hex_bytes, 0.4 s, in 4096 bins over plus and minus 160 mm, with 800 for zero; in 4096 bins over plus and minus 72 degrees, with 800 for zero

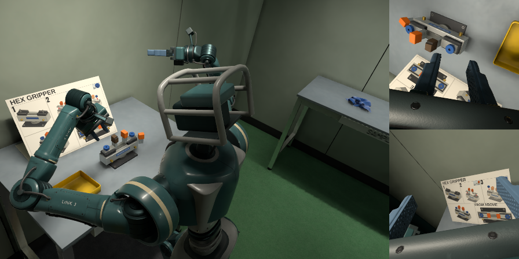R -91 405 1049, -97 18 16, 21 31 93, 110. L -251 663 825, 18 90 40, -53 43 -73, 36. Base. Camera 916, 9 58 81, 99 -16 0

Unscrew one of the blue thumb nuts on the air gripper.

80080080080080080000063F763BE4646929C02AB6800800800
